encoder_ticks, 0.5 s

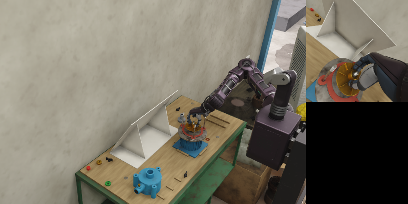R joints 111 34 -120 127 53 -68 105, 464 -59 171, 1 3 -100, 100 1 1, 31, tips 12 16 104, 20 59 105, 5 59 105, -8 35 48, -18 35 44. Torso joints 741. Base. Camera -204 1255 1238, 49 -68 -54, -79 -61 5
3311,2430,682,3492,2651,1272,3239,31,12,16,104,20,59,105,5,59,105,-8,35,48,-18,35,44,741,0,0,2048

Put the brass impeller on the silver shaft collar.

3325,2434,689,3495,2670,1271,3228,31,13,17,104,20,61,105,5,61,105,-8,35,54,-18,33,48,741,0,0,2048
